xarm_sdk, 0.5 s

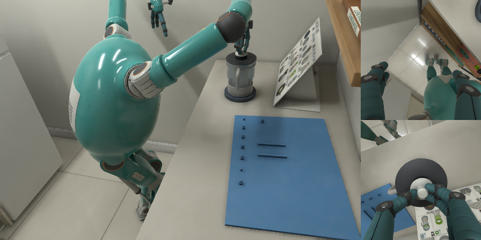R 530 -112 231, 3 3 -100, 82 57 4, 13, tips 0 -14 145, 12 16 146, -12 16 146. L 287 236 278, 0 0 -100, 0 -100 0, 126, tips 0 75 145, 12 -74 147, -12 -74 147. Base. Camera -142 -1112 767, 27 75 -60, 91 -40 -9
right.set_servo_cartesian([530.4, -112.0, 230.8, 177.7, -0.2, 124.5])
right.set_gripper_position(88)
right.move_thumb(0.0, -14.3, 144.7)
right.move_index(11.5, 16.1, 146.5)
right.move_middle(-11.5, 15.7, 146.5)
left.set_servo_cartesian([287.0, 236.3, 278.2, 179.9, 0.0, 0.0])
left.set_gripper_position(850)
left.move_thumb(0.0, 75.1, 145.4)
left.move_index(11.5, -74.0, 146.6)
left.move_middle(-11.5, -74.0, 146.5)
base.move(0.0, 0.0, 0.0)

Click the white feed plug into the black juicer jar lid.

right.set_servo_cartesian([530.5, -112.5, 229.4, 177.8, -0.1, 124.5])
right.set_gripper_position(238)
right.move_thumb(0.0, -26.0, 144.4)
right.move_index(11.5, 26.8, 146.1)
right.move_middle(-11.5, 26.2, 146.1)
left.set_servo_cartesian([287.2, 236.3, 277.8, 179.9, 0.0, 0.0])
base.move(-0.1, -0.1, 0.0)
